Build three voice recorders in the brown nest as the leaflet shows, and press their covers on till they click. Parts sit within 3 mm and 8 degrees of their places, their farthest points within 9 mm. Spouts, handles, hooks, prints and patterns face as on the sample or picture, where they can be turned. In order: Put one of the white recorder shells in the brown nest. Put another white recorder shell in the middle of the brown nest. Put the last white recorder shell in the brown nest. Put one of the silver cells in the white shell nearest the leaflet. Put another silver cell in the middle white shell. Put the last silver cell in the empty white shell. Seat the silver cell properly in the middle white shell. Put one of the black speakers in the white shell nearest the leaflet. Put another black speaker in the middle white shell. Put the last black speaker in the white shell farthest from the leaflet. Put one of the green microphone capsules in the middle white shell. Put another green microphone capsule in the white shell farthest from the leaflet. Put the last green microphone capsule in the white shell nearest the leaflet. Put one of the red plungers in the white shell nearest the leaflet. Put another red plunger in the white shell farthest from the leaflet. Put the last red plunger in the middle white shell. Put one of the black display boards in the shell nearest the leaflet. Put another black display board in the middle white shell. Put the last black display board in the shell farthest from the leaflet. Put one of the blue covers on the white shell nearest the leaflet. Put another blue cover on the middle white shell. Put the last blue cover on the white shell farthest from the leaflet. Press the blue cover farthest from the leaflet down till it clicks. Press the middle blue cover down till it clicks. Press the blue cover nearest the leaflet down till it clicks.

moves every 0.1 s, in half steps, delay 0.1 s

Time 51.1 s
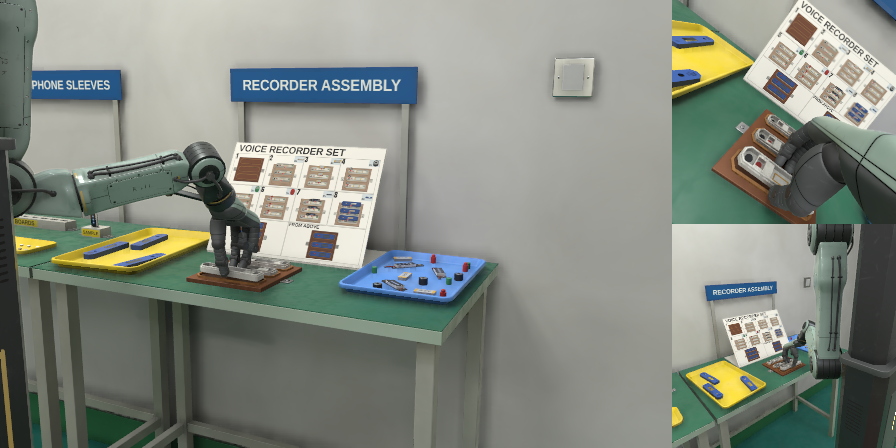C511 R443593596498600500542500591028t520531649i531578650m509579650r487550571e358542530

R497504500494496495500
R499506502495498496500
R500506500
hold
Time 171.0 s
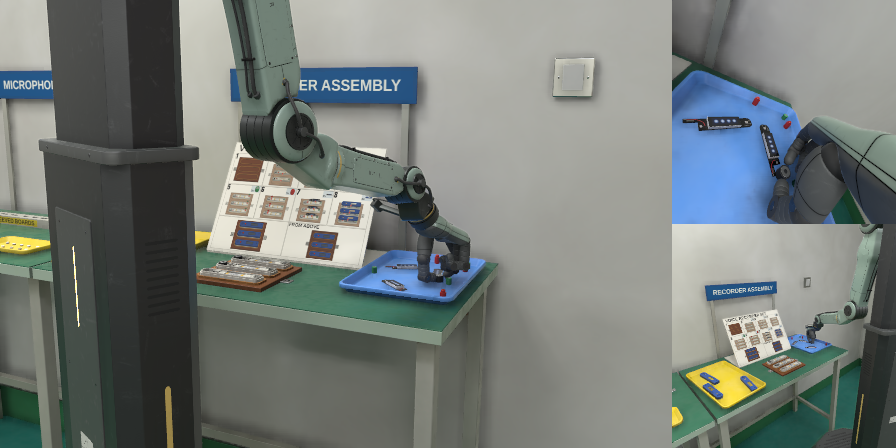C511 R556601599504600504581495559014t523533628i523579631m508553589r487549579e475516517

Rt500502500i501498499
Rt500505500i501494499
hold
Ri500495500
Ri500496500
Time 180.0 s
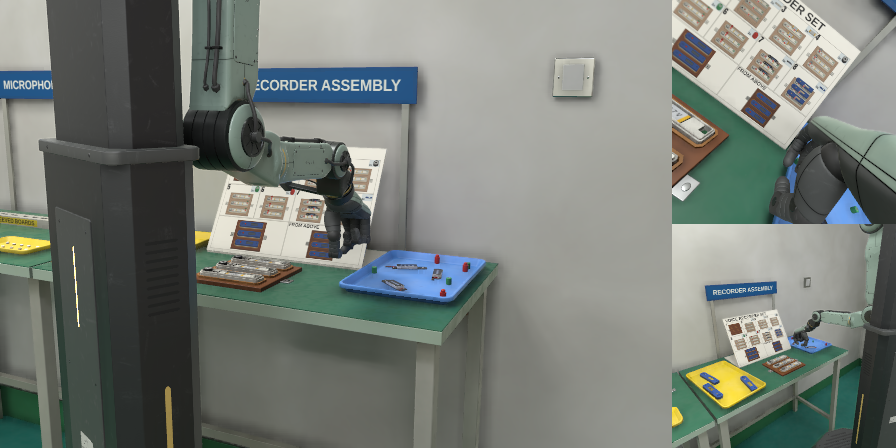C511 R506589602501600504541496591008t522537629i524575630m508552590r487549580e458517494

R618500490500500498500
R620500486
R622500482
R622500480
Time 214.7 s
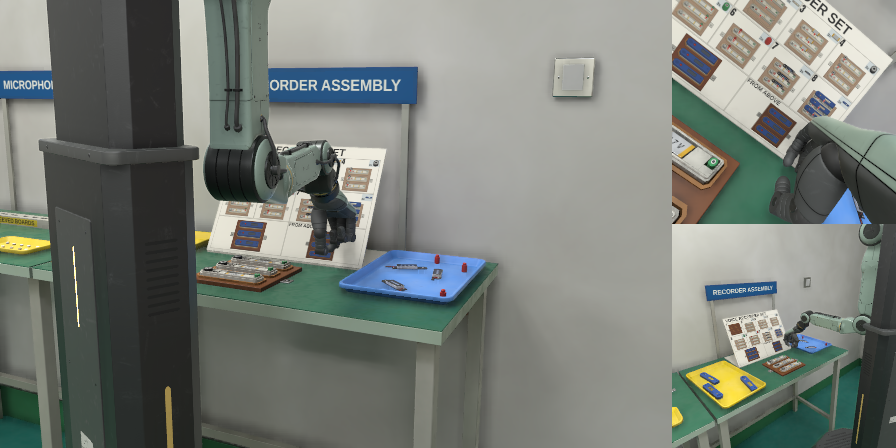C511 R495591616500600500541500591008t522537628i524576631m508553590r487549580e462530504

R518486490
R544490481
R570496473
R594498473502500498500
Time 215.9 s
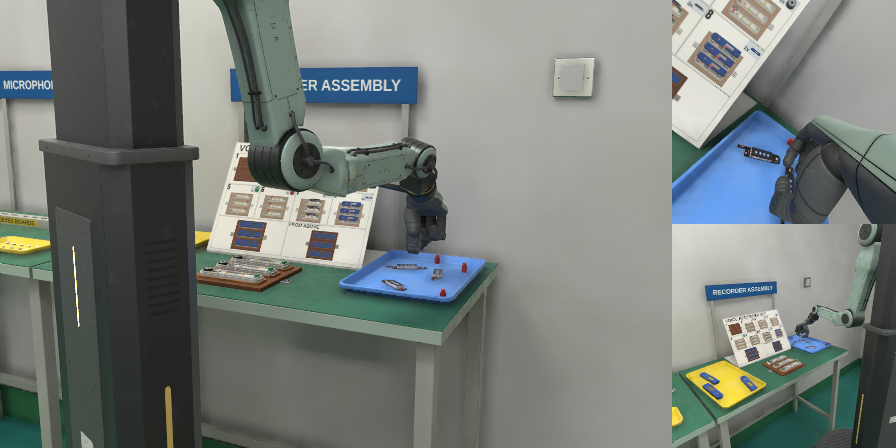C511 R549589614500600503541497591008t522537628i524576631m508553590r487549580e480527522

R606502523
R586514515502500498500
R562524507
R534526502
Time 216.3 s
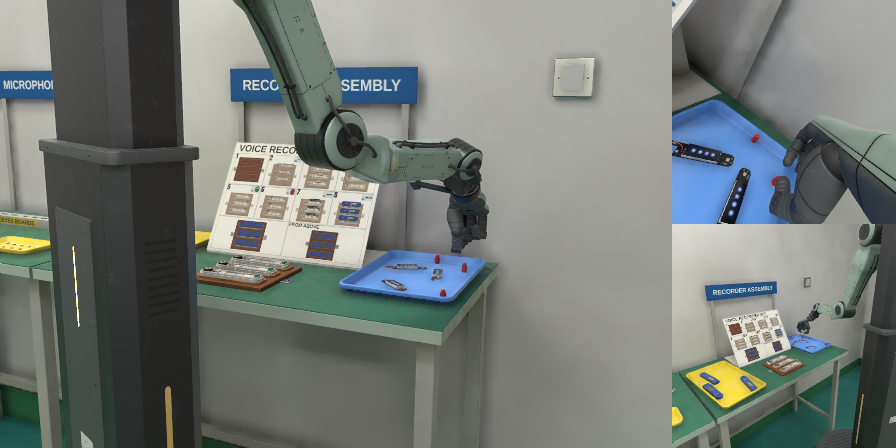C511 R572590619501600504540496591008t522537628i524576631m508553590r487549580e498520533

R510520502
R498512500
hold
hold
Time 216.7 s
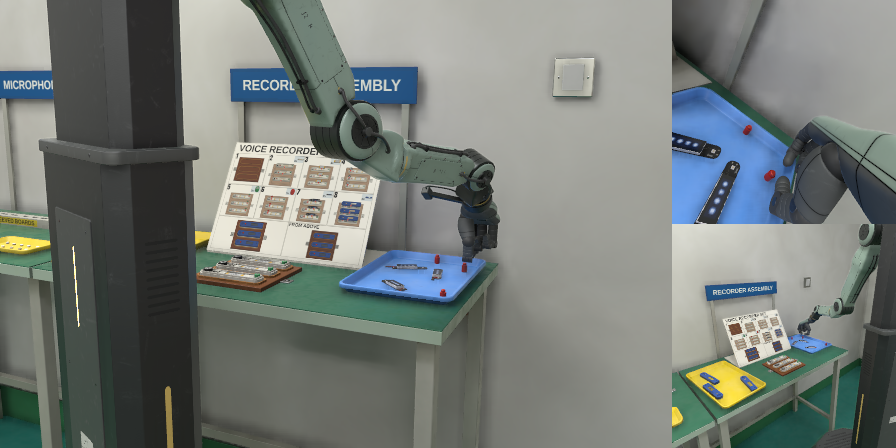C511 R576595619502600505541495591008t522537628i524576631m508553590r487549580e502517535

hold
hold
R494506504
R488512504
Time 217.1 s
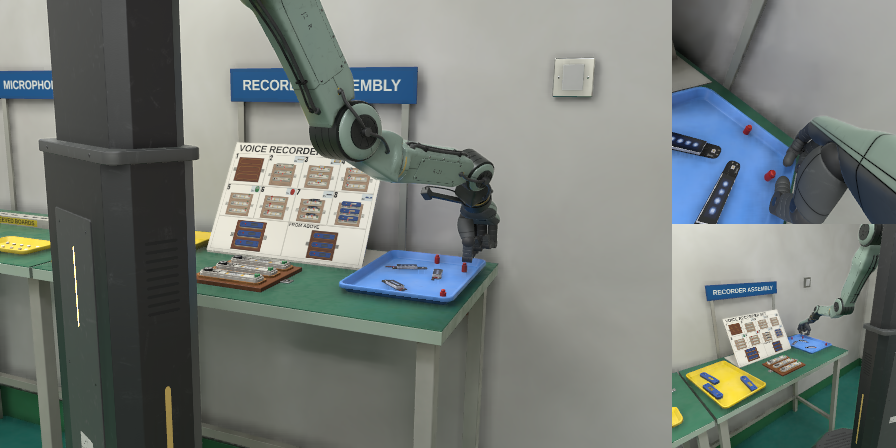C511 R576595619502600505541495591008t522537628i524576631m508553590r487549580e502517535

R488520504
R490526504
R494522502
R498512500
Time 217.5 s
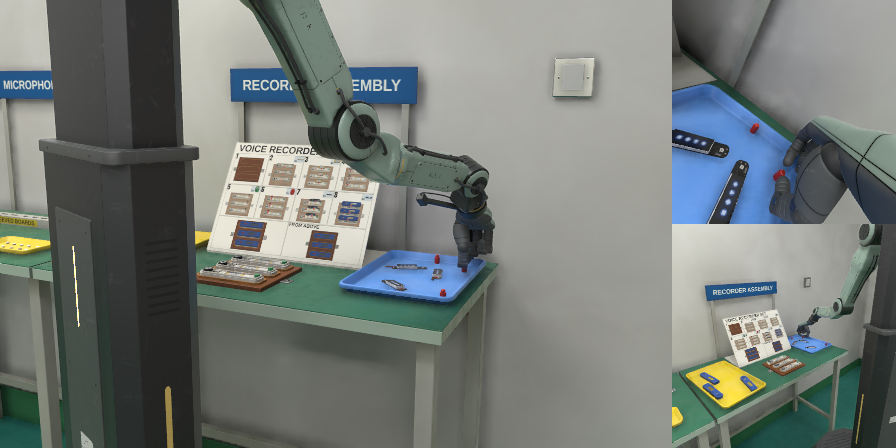C511 R574598620502600505541495591008t522537628i524576631m508553590r487549580e502517536

R500504500
hold
hold
Rt500501500i500498500
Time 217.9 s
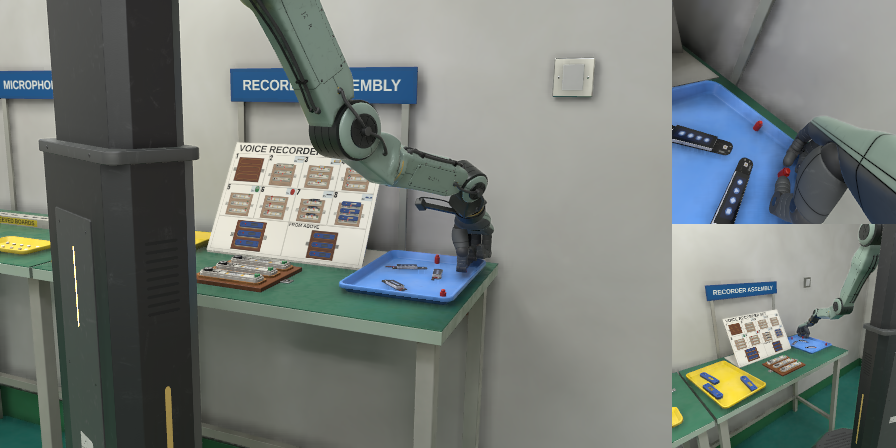C511 R574601620502600505541495591008t522537628i524576631m508553590r487549580e502517536

Rt500505500i500495500
hold
Ri500495500
Ri501495500
Rt500498500i500499499
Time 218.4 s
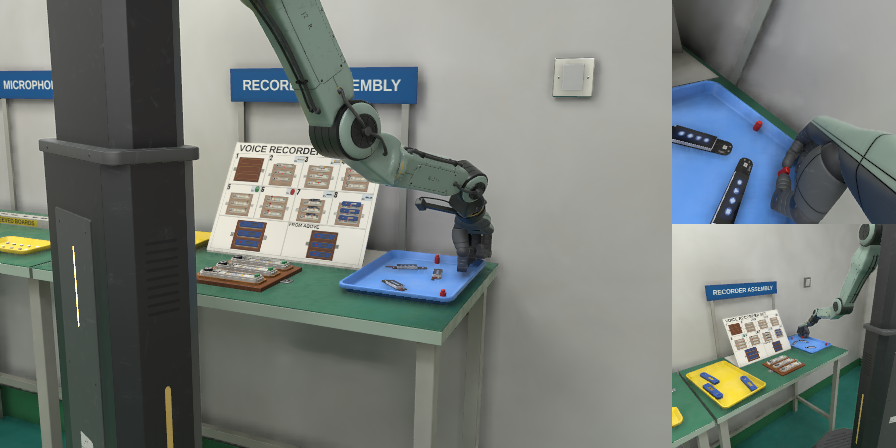C511 R574601620502600505541495591001t522541628i524571631m508553590r487549580e502517536

Rt500500499i500498498m500500498r500500498
Rm500500496r500500496
Rt501503499i501497499
Ri500498500m500500496r500500496
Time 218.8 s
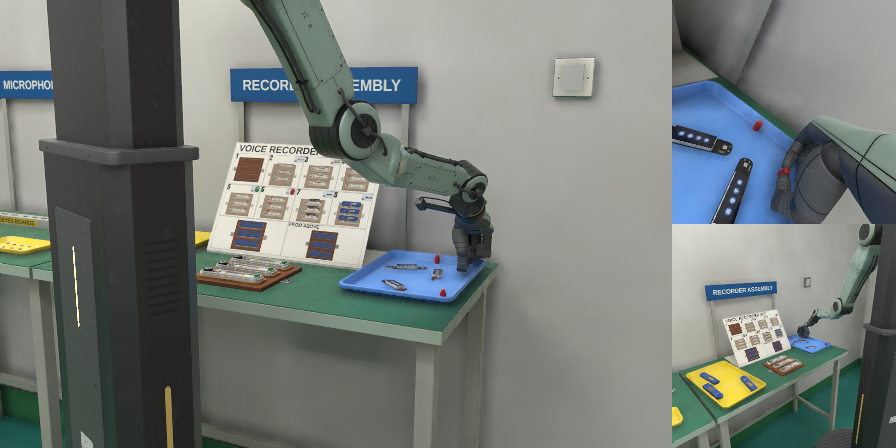C511 R574601620502600505541495591002t522540628i524569630m508553588r487549578e502517536

Rm500500496r500500497
Rt500503499m500500496r500500497
Ri500497499m500500496r500501497
hold
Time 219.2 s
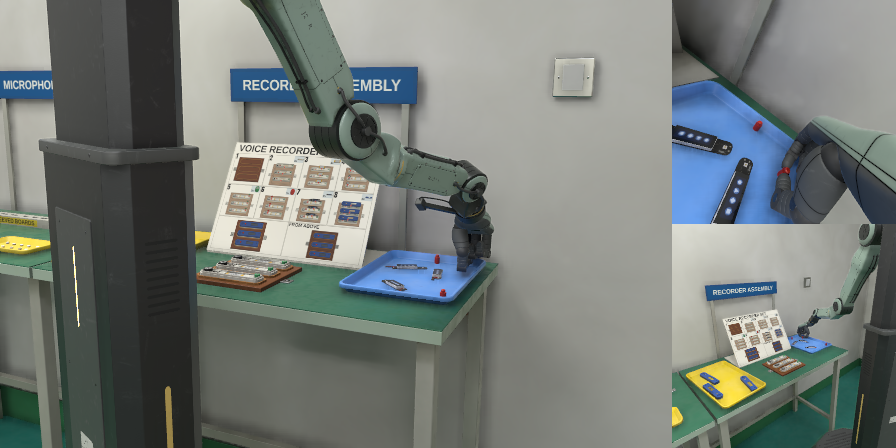C511 R574601620502600505541495591001t523541628i524569631m508553583r487549574e502517536

R500492500
R500482498
R492464496
R480452492
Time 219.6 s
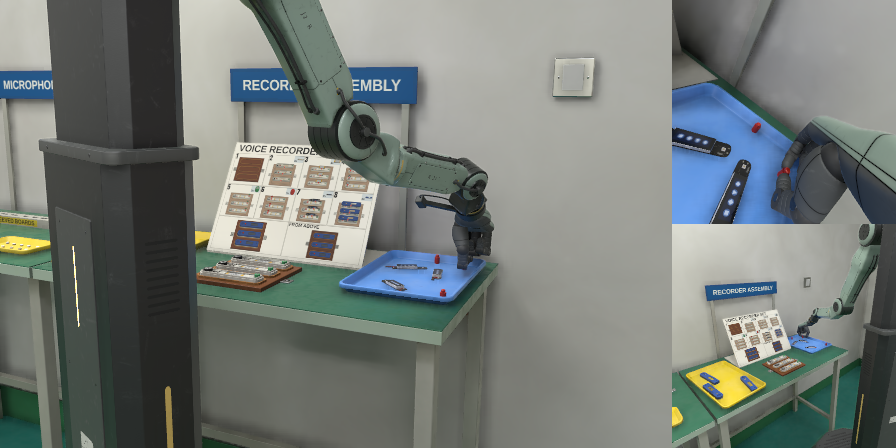C511 R574599620502600505541495591001t522541628i524569631m508553580r487550571e501517536

R452456487
R424468481500500500500
R400482477
R386494477
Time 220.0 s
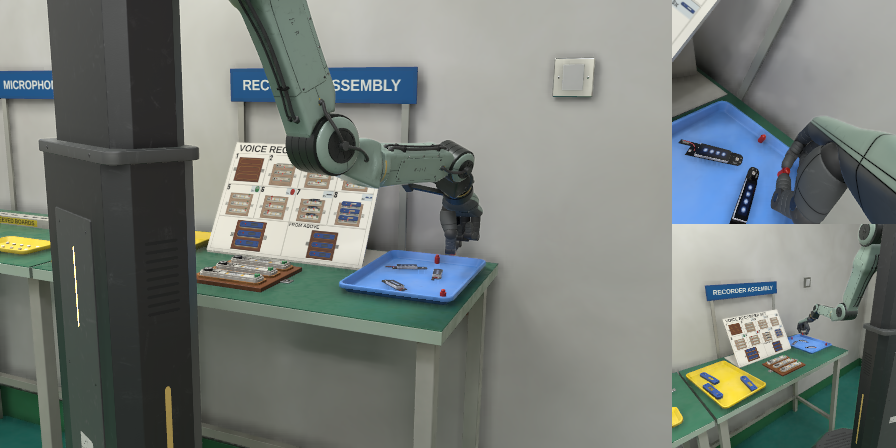C511 R564589617503600505541494591001t522541628i524569631m508553580r487550571e490523528

R378502482
R376504486
R376502490
R376502496
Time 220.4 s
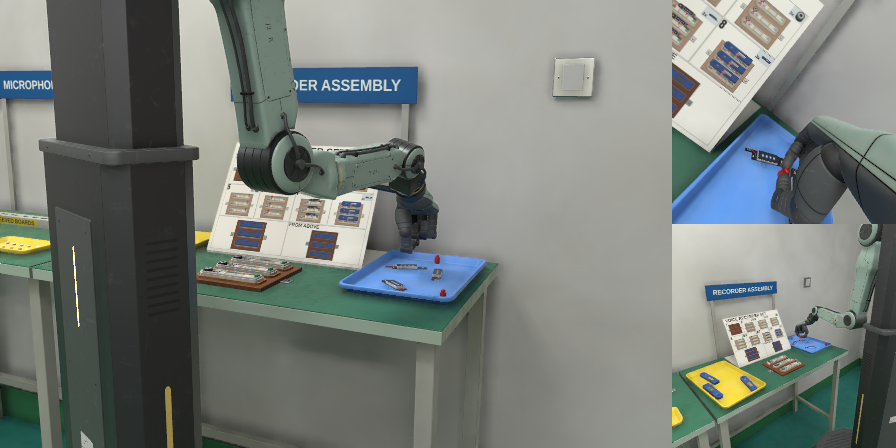C511 R538589613503600505541494591001t522541628i524569631m508553580r487550571e472529515

R376502500500500502500
R378502504
R380502510
R384502512
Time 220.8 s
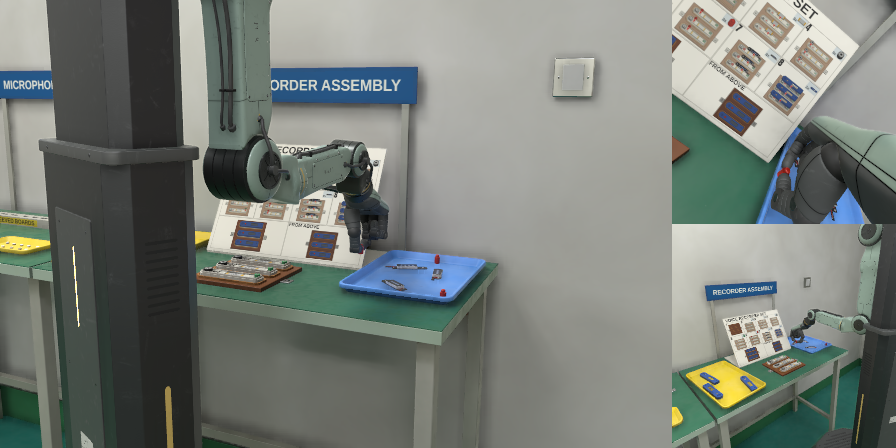C511 R510589613503600505541494591001t522541628i524569631m508553580r487550571e462530503

R386502515
R384502520
R384500524
R386500527
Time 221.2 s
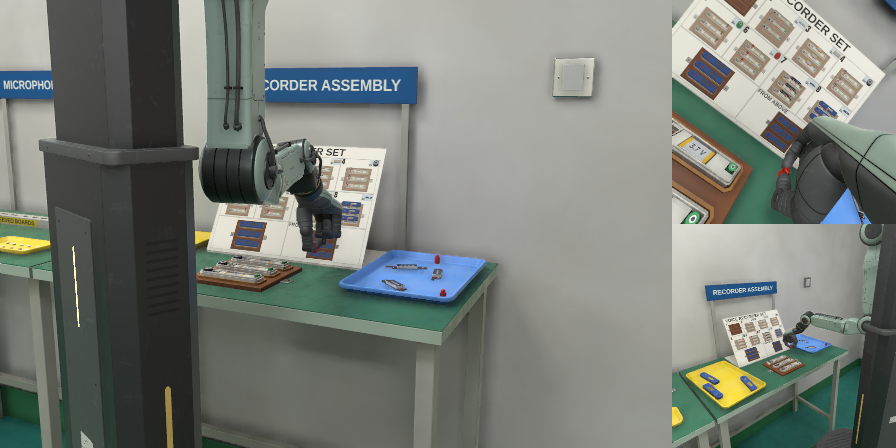C511 R484589616503600505541494591001t522541628i524569631m508553580r487550571e462530499

R388502533
R388502537
R400510535
R420522531
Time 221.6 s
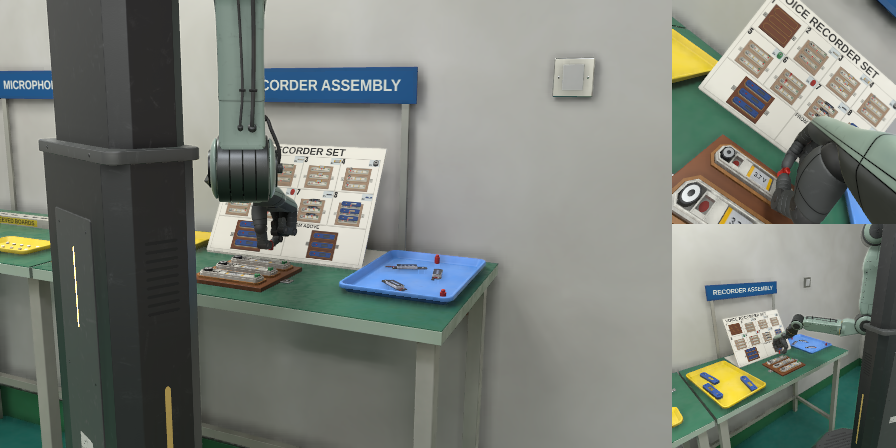C511 R462589622503600505541494591001t522541628i524569631m508553580r487550571e463530506

R450526521
R478522510
R494514504500500502500
hold
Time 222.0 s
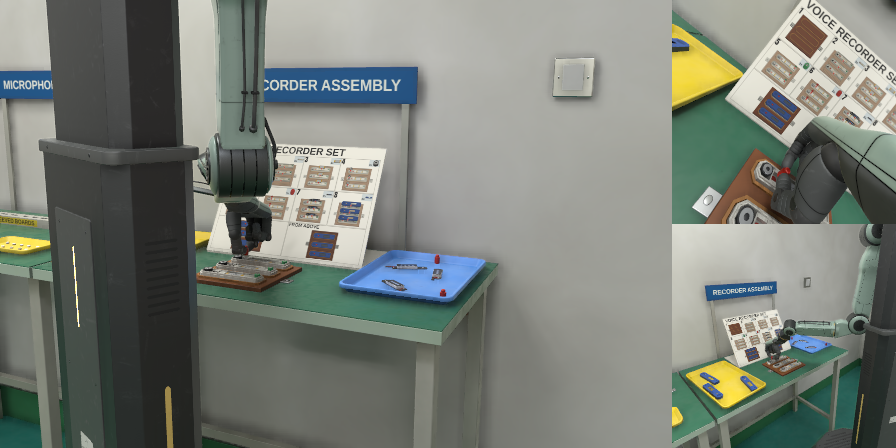C511 R447594628503600505541494591001t522541628i524569631m508553580r487550571e460530513

hold
hold
hold
R500504498
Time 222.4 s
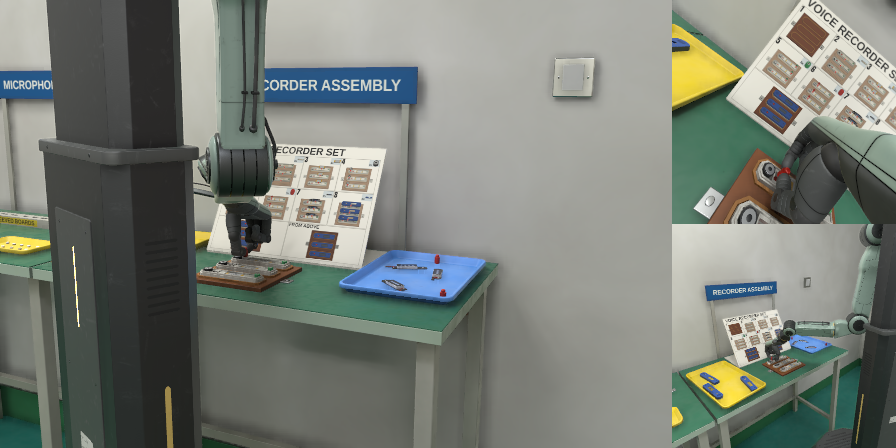C511 R447595628502600505541495591001t522541628i524569631m508553580r487550571e460530513

R500506498
R500508498
R500506500
R500504500
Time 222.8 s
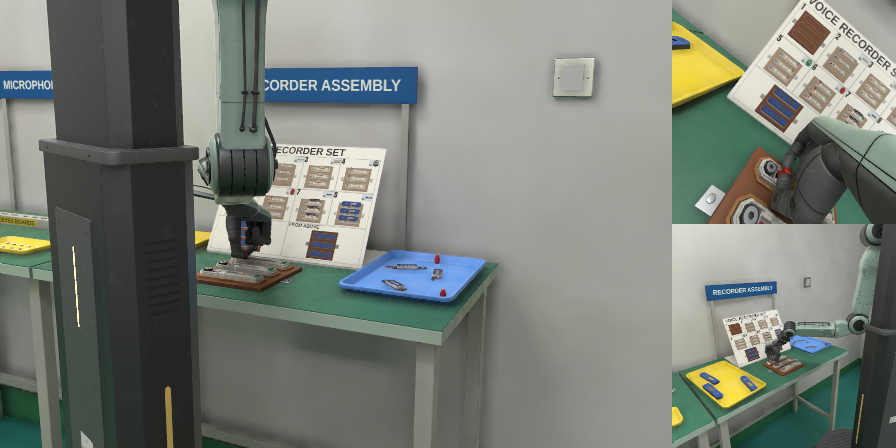C511 R447596628502600505541495591001t522541628i524569631m508553580r487550571e460530513

R500502500
R500502500
hold
hold
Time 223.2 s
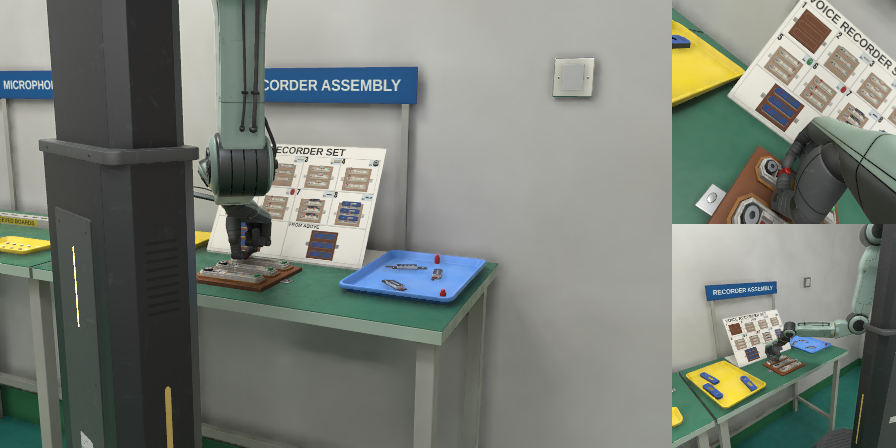C511 R447597628502600505541495591001t522541628i524569631m508553580r487550571e460530513

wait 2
Rt500501500i500499500
Rt499500500i500499500
Rt500499500i500501500
hold
Rt501499500i500502500
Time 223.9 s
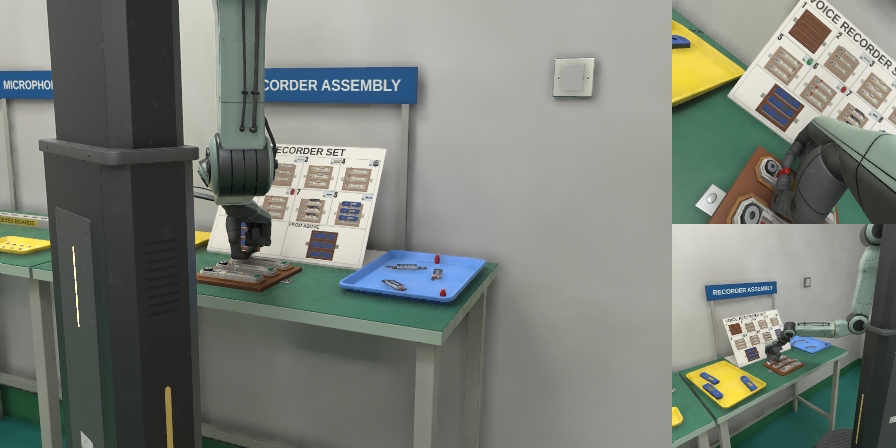C511 R447597628502600505541495591002t522540628i524570631m508553580r487550571e460530513

Rt500498500
Rt500497500i499503500
Ri499504499m500500502r500500502
Rt500499500m500500506r500499505
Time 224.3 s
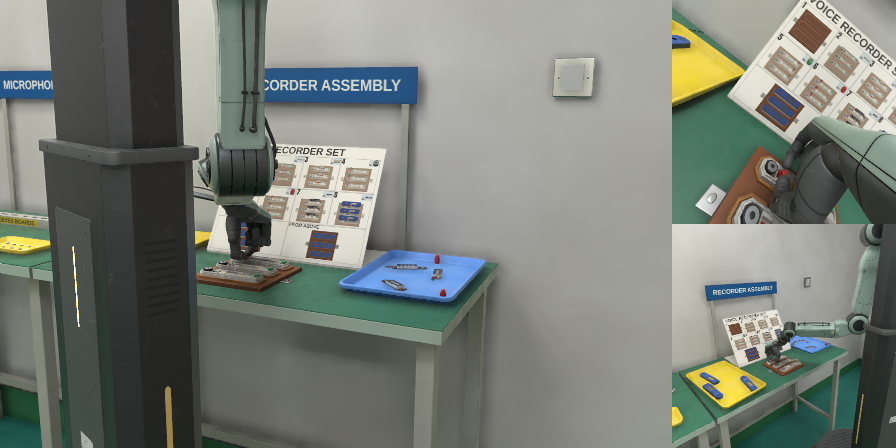C511 R447597628502600505541495591006t522538628i524572631m508553580r487550571e460530513

Rt500501500m500500507r500499506
R500502500m500500506r500499505
Rr500500503
Rm500500502r500500502
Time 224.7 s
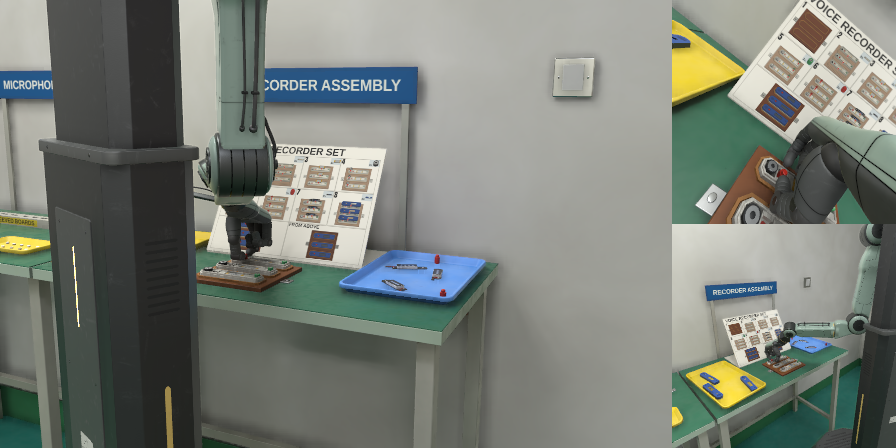C511 R447597628502600505541495591007t522538628i524575630m508552587r487548578e460530513

Rm500500502
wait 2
R500496500
R500488500
R510476494498500502500
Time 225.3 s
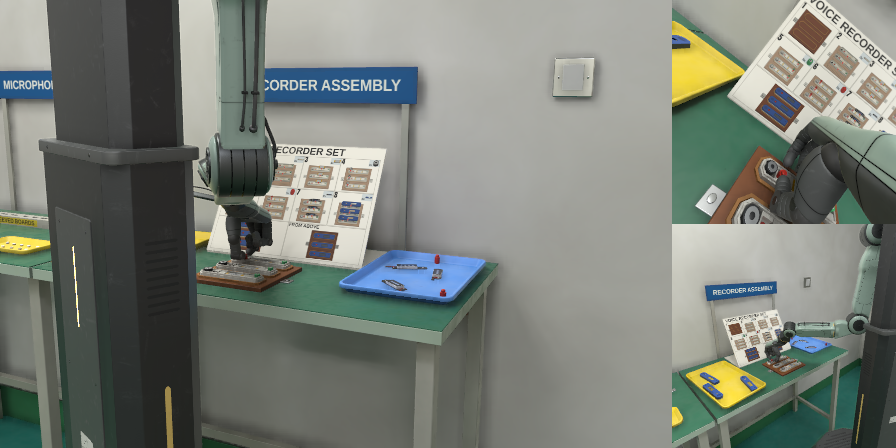C511 R447596628502600505541495591006t522538628i524575630m508552589r487548579e460530513

R524464486t500502499i500497499m500500498r500500498
R550464471496500500500t500499500i500499500m500501500r500500501
R577478455494500502500t500502499i500498499m500500498r500500499
R597492445494500504500t500502500i500498500m500500496r500500497
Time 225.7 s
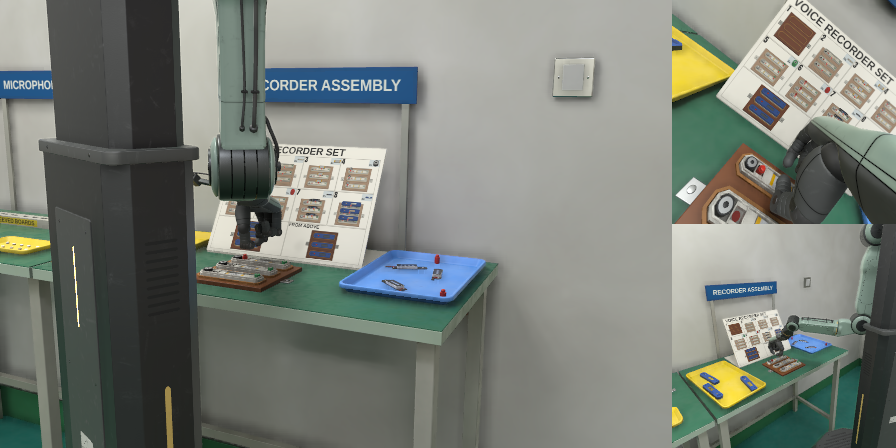C511 R455589623501600503541497591005t522539628i524574630m508553589r487548579e462530509

R605498443494500502500t500499500i500500501m500500501r500500501
R603500443492500502500t500499501i500501501
R599502443492500502500m500500503
R597502445494500500500m500500501
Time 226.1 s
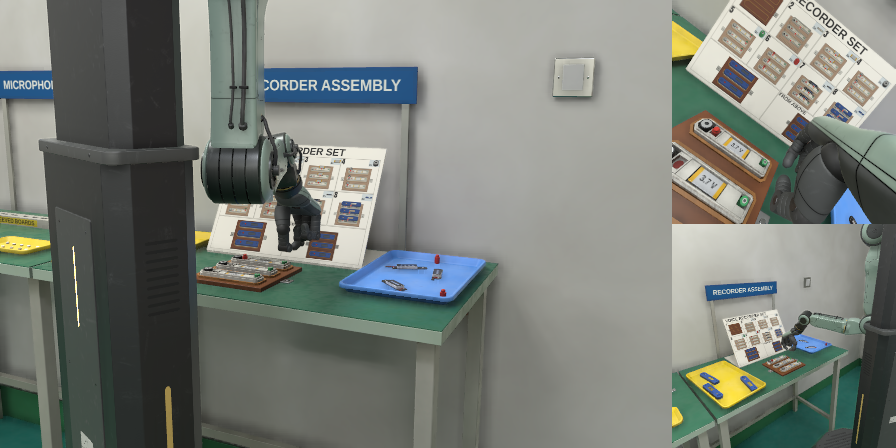C511 R478589610497600497541503591005t522539628i524574631m508552589r487548580e462530497

R595500447494500500500
R593500447492500500500
R593500449492502500500
R593502449492502502500
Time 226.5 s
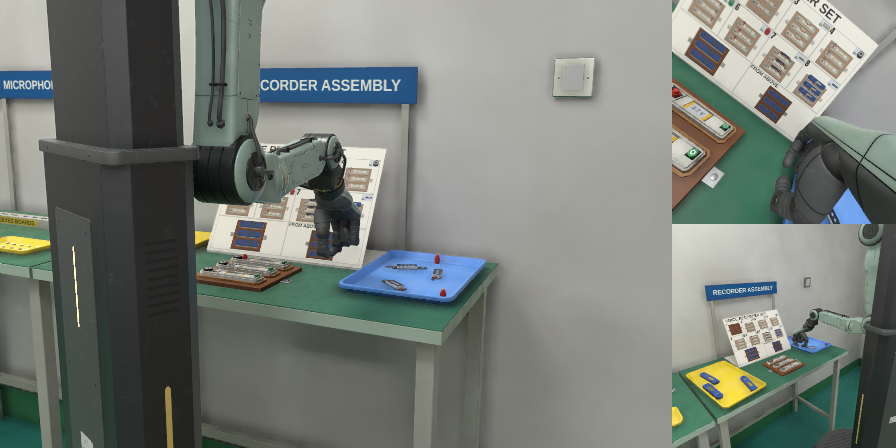C511 R496589599496600494541507591005t522539628i524574631m508552589r487548580e458529493

R593500449492500502500
R595500449492500500500
R599500447492500500500
R605500443492500502500
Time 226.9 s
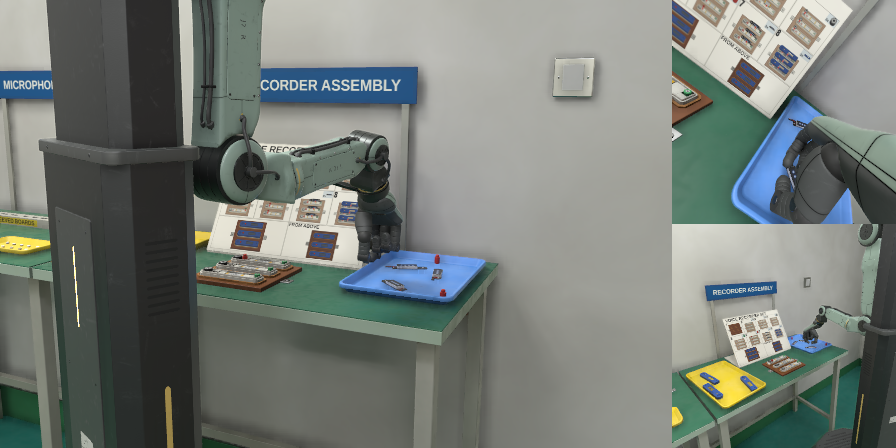C511 R520589585494599488541513590005t522539628i524574631m508552589r487548580e457530498

R609502441490500502500
R611502441490500500500
R605504443492500500500
R585514453492500502500
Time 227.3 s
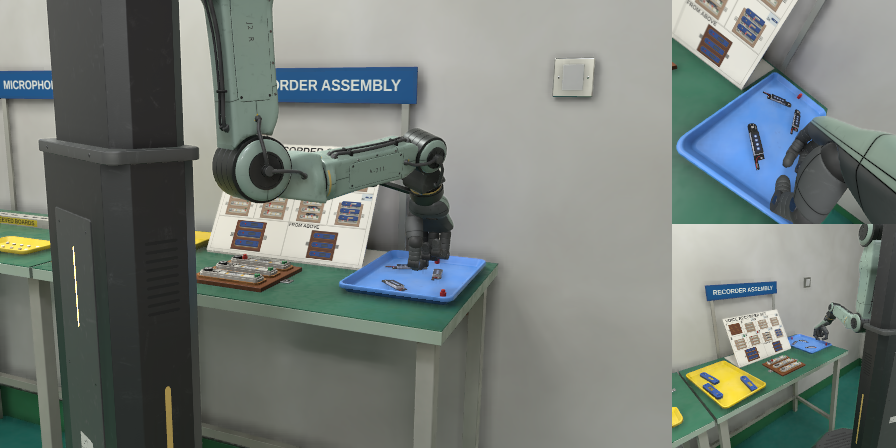C511 R543589572492598483540519590005t522539628i524574631m508552589r487548580e466530506

R562526465
R534526482
R512520494
R502510500498500498500
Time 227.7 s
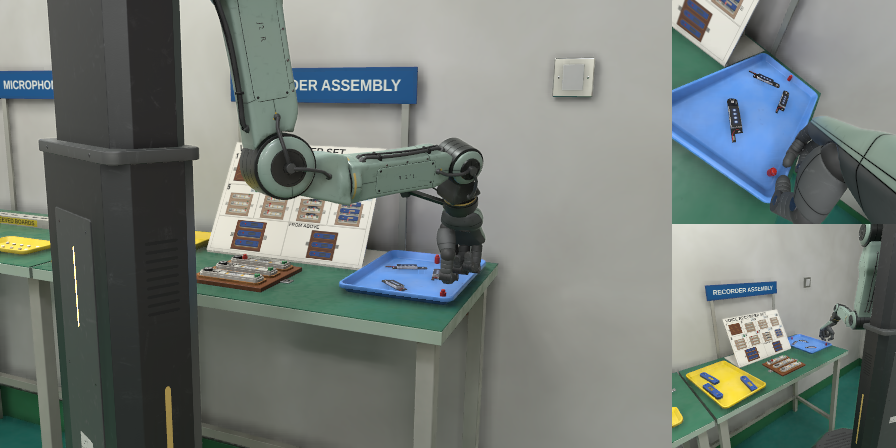C511 R555594565490598480540522589005t522539628i524574631m508552589r487548580e475529510

hold
hold
hold
hold
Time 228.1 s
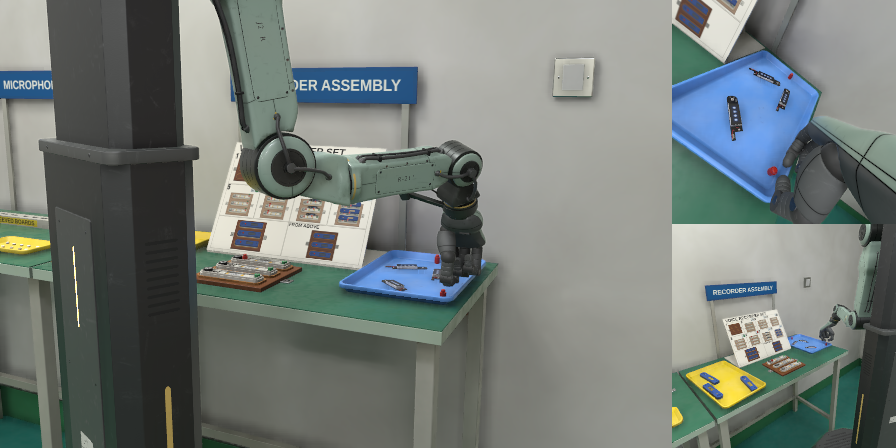C511 R555595565491597480540522589005t522539628i524574631m508552589r487548580e475529510

R494504504
R490512506
R490520506500502500500
R492524504
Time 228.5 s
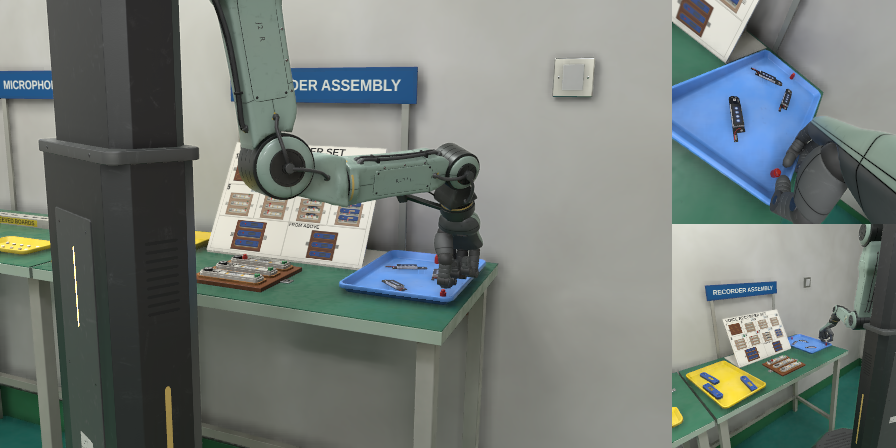C511 R554597566491597480540522589005t522539628i524574631m508552589r487548580e475529510

R494520502
R498512500
hold
hold
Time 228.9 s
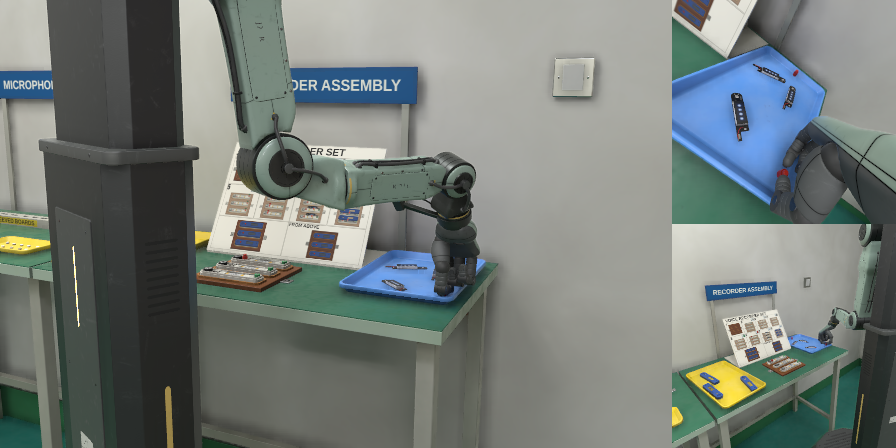C511 R553600566491597480541522589005t522539628i524574631m508552589r487548580e474529510

Rt500502500i500498500
Rt500505500i500495500
hold
Ri501495500
Rt500499500i500499499
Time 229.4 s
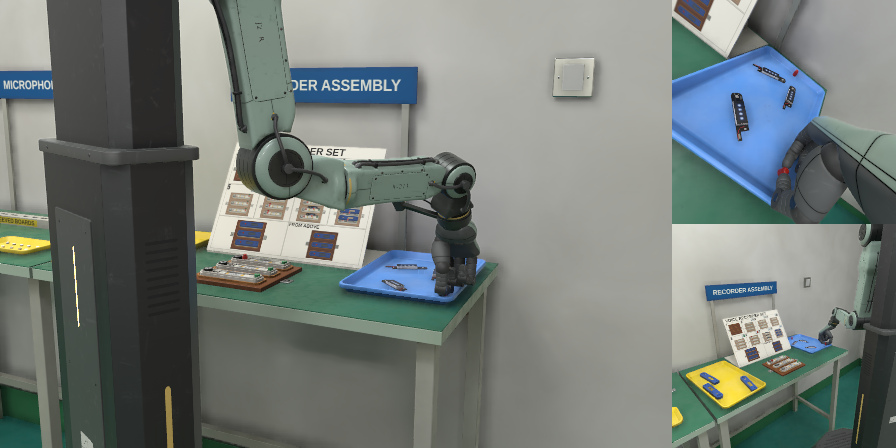C511 R553600566491597480541522589000t522542629i524571631m508552589r487548580e474529510

Rt500500499i500498498m500500498r500500497
Ri500498498m500500496r500500496
Rt501503499i501497499
Rm500500496r500500497
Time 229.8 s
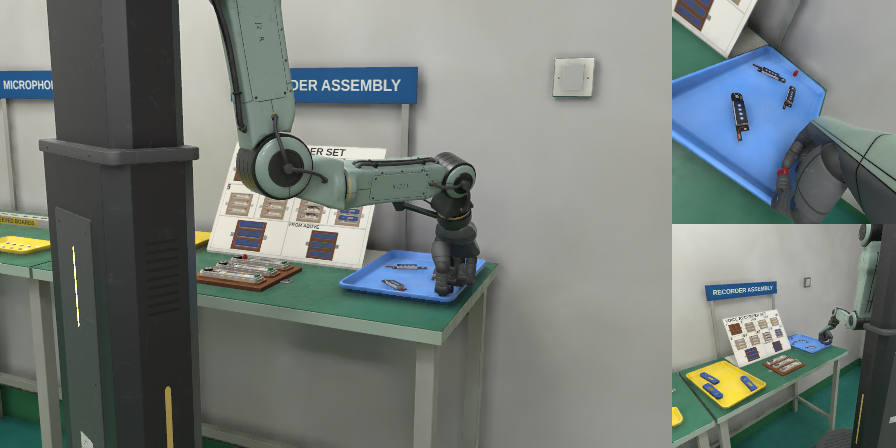C511 R553600566491597480541522589001t522541628i524570630m508553587r487548578e474529510

Rm500500497r500501497
Rt500502499i500498499
hold
R500500500m500500499
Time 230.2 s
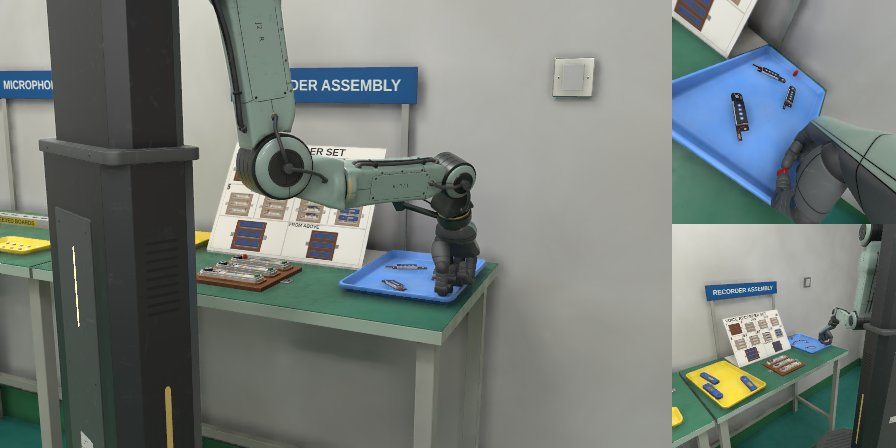C511 R553600566491597480541522589000t522542628i525570631m508553583r487549574e474529510

R500498500
R502498506
R504500516
R506500528
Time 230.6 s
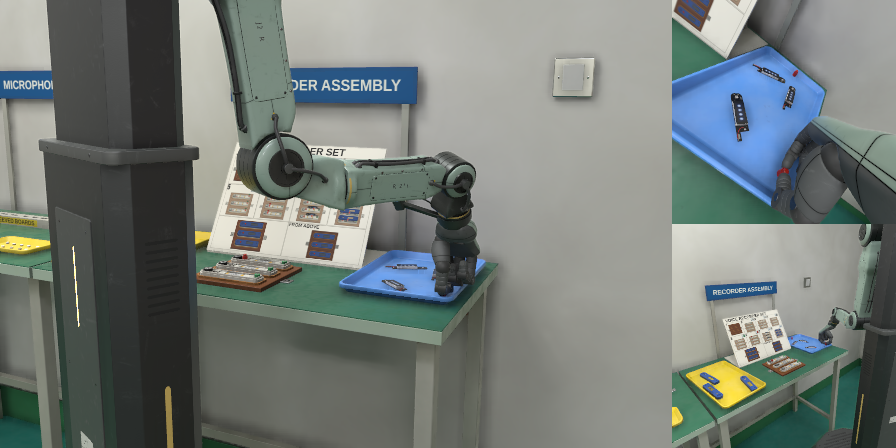C511 R553600566491597480541522589000t522542628i524570631m508553582r487549574e474529510

R508500534
R508500530
R504500520
Rt500501500i500499500
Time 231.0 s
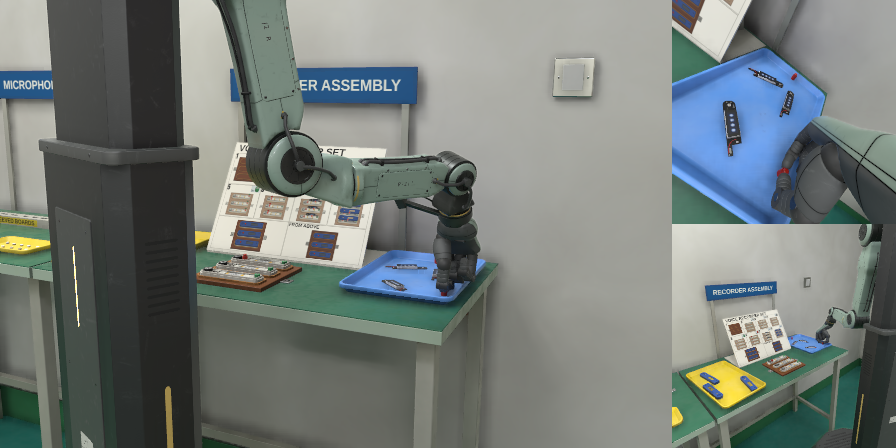C511 R554600573491597479541523589000t522542628i524570631m508553582r487549574e478529513

R500500502t500499500i500501500
hold
Rt500499500i500501500
Rt500498500i500502500
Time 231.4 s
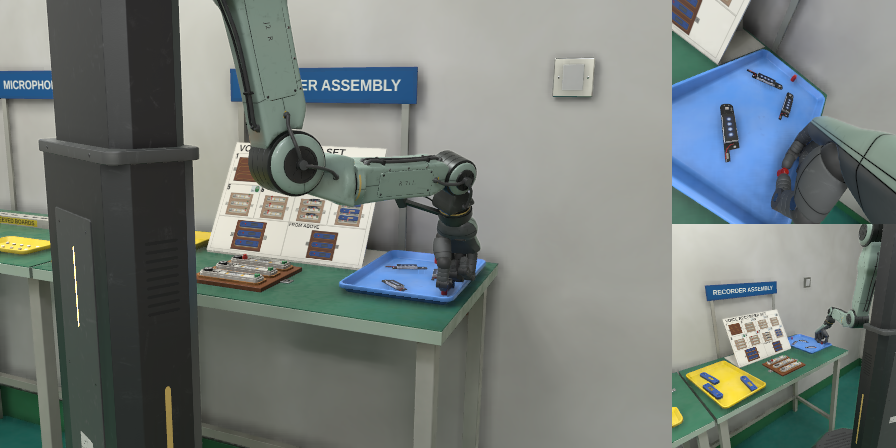C511 R555600574491597480541522589001t522541628i524570631m508553582r487549574e479528514

Rt500497500i499503500
Rt500497500i499504500m500500501r500500501
Rm500500504r500499503
Rm500500505r500499504
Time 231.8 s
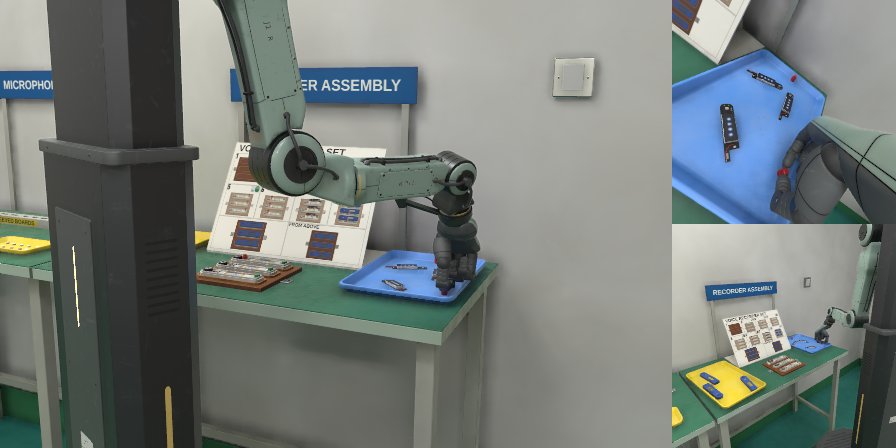C511 R555600574491597480541522589005t522538628i524574631m508553582r487549574e479528514

Rm500500505r500499504
Rr500500503
Rm500500502
Rr500500501
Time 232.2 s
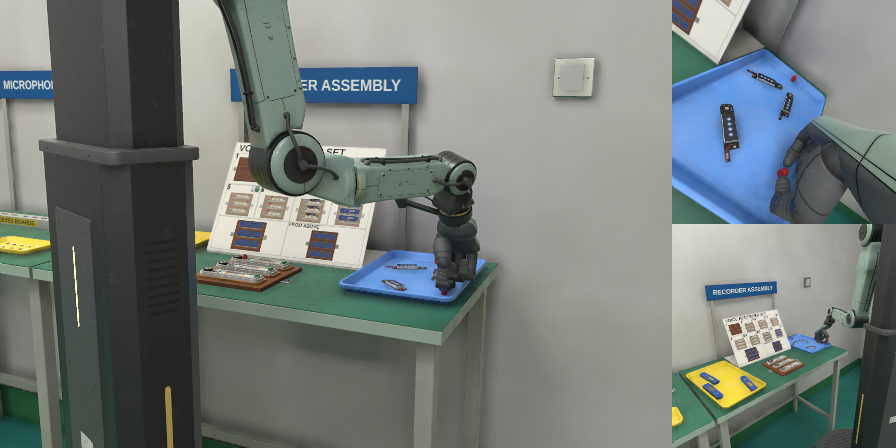C511 R555600574491597480541522589007t522537628i524575631m508552588r487548579e479528514

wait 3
R500494500
R500488500
R500484500
R500482498t500501501i500499500
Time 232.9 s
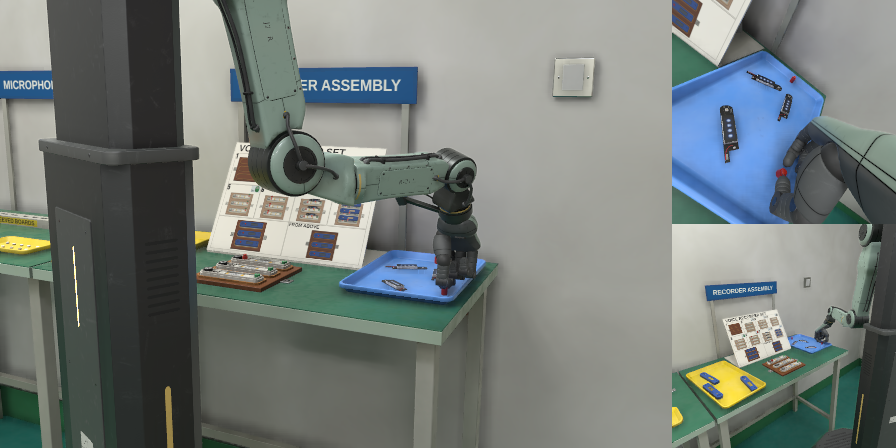C511 R555598574491597480541522589007t522537628i524575631m508552589r487548579e478528514

R502482498506500498500t500501500i500498499
R504484496512500494500i501497499m500500497r500501497
R506490490524498490500i500499500m500500501r500500501
R506496488534498486500r500500501
